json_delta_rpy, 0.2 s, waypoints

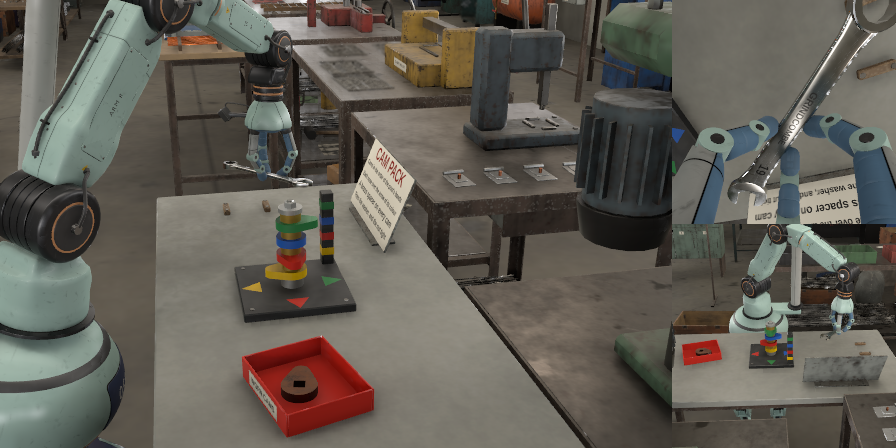R 335 368 130, -5 -6 -100, 76 65 -8, 27, tips 0 -14 148, 19 16 147, -18 17 147. Base. Camera 186 -1155 640, 17 91 -38, 98 -19 0

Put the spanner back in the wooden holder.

{"arm": {"position": {"x": -11.1, "y": 44.7, "z": -25.0}, "rotation": {"roll": 0.5, "pitch": 0.1, "yaw": 18.5}, "grip": 0.08, "thumb": {"thumb_x": 0.0, "thumb_y": 14.2, "thumb_z": -6.5}, "index": {"index_x": -0.3, "index_y": -8.2, "index_z": -1.2}, "middle": {"middle_x": 1.1, "middle_y": -7.5, "middle_z": -1.4}}}
